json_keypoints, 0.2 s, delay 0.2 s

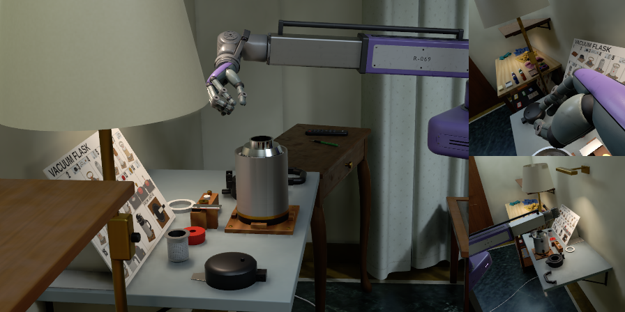R 438 599 321, -79 17 -58, 22 98 -1, 15, tips 15 33 122, 21 62 123, 4 63 123, -12 63 119, -28 65 108. Base. Camera -707 1891 694, 64 -71 -28, -75 -66 -4
{"arm": {"points": [533.1, 578.7, 391.1, 433.9, 582.2, 321.5, 441.5, 616.3, 321.1], "thumb": [15.4, 32.6, 121.6], "index": [20.6, 62.5, 122.6], "middle": [3.8, 62.5, 122.6], "ring": [-12.1, 62.7, 119.3], "little": [-27.8, 64.9, 108.0]}, "base": [0.0, 0.0, 0.000]}

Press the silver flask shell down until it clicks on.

{"arm": {"points": [506.9, 557.4, 391.4, 415.8, 556.4, 306.4, 446.8, 615.6, 299.0], "thumb": [15.3, 14.5, 121.6], "index": [20.7, 80.0, 122.6], "middle": [3.8, 80.1, 122.6], "ring": [-12.7, 80.8, 119.4], "little": [-27.8, 82.5, 105.9]}, "base": [0.0, -0.1, 0.000]}
